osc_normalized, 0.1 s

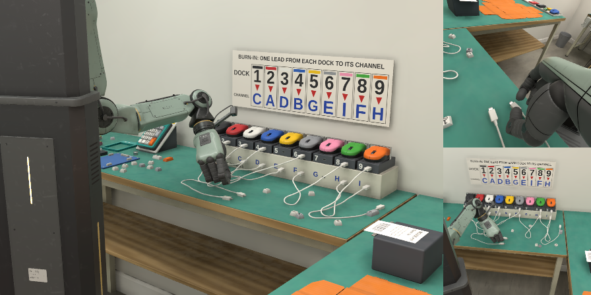R 276 -359 45, 7 -36 -93, -99 -10 -3, 6, tips 22 38 129, 24 75 131, 8 52 89, -14 48 79. Base. Camera -1298 -672 552, 95 20 -24, 21 -98 0

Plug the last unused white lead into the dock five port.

[-0.034, 0.049, -0.013, 0.010, 0.001, -0.053, 0.89, 0.000, 0.000, 0.000, 0.000, 0.000, 0.000, 0.000, 0.000, 0.000, 0.000, 0.000, 0.000, 0.000, 0.000, 0.000]
